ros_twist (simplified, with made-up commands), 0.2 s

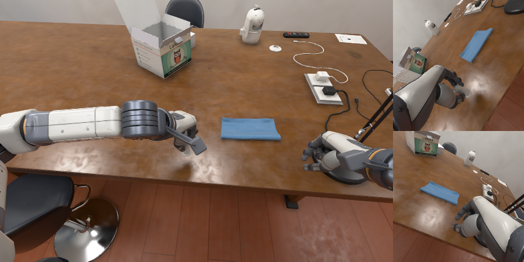R 348 -247 119, 8 22 -97, 100 -5 7, 1, tips 15 35 124, 16 58 125, 6 44 74, -10 40 66, -22 39 60. L 394 61 89, 0 0 -100, -91 41 0, 14, tips 15 -32 124, 24 -61 125, 6 -60 124, -10 -41 57, -22 -41 52. Camera 114 7 514, 61 5 -79, 8 -100 0

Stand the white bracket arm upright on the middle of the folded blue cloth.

right_twist: {linear: {x: 0.000, y: 0.000, z: 0.000}, angular: {x: 0.00, y: 0.00, z: 0.00}}
right_gripper: {position: 0.001}
right_thumb: {thumb_x: 0.000, thumb_y: 0.000, thumb_z: 0.000}
right_index: {index_x: 0.000, index_y: 0.000, index_z: 0.000}
right_middle: {middle_x: 0.000, middle_y: 0.000, middle_z: 0.000}
right_ring: {ring_x: 0.000, ring_y: 0.000, ring_z: 0.000}
right_little: {little_x: 0.000, little_y: 0.000, little_z: 0.000}
left_twist: {linear: {x: 0.119, y: -0.178, z: 0.007}, angular: {x: 0.00, y: 0.00, z: 0.00}}
left_gripper: {position: 0.000}
left_thumb: {thumb_x: 0.000, thumb_y: 0.000, thumb_z: 0.000}
left_index: {index_x: 0.002, index_y: 0.006, index_z: 0.000}
left_middle: {middle_x: 0.000, middle_y: 0.000, middle_z: 0.000}
left_ring: {ring_x: 0.000, ring_y: 0.000, ring_z: 0.000}
left_little: {little_x: -0.002, little_y: -0.006, little_z: -0.006}
